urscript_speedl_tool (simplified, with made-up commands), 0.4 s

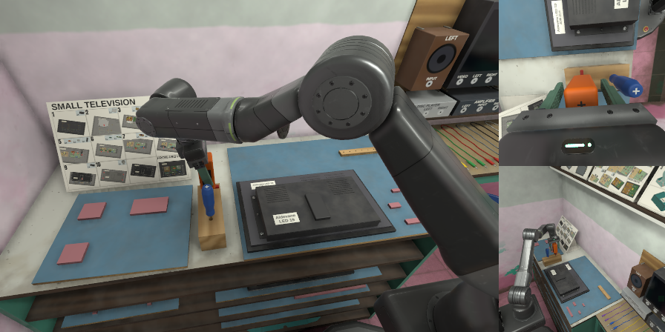R -114 467 508, 21 98 4, 18 0 -98, 72. Base. Camera 637, 0 66 75, 100 0 0

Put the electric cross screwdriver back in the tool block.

speedl(in_tool([0.054, 0.021, -0.171, 0.00, 0.00, 0.00]), a=5)
rq_move(88)
set_base([0.000, 0.000, 0.000])
